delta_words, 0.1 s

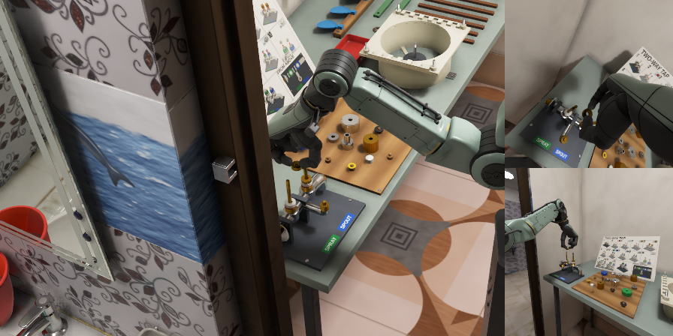R -33 1177 1245, 14 99 -7, -86 15 48, 7, tips 22 36 129, 24 72 130, 8 53 81, -13 50 71. Camera 1347, -7 68 73, 99 10 0

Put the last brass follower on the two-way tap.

R left 18 down 8 near 15 cw 2 tipleft 1 close 7t500503499i501498499m500500500r500500500
